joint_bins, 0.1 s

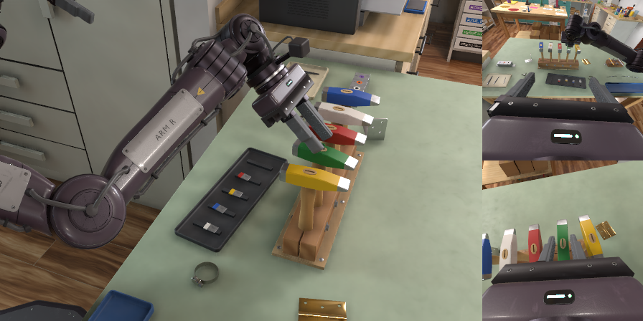R joints 54 16 -42 75 -7 -99 78, 704 -209 199, 47 -53 -71, -74 -67 0, 30. L joints 16 44 22 145 -81 -5 -87, 432 140 345, 64 -67 -38, -72 -69 0, 110. Torso joints 708. Camera 366 -808 716, 24 73 -64, 94 -34 -3

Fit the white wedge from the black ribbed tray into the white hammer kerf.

129 127 129 132 128 122 127 69 128 128 128 128 128 128 128 255 128
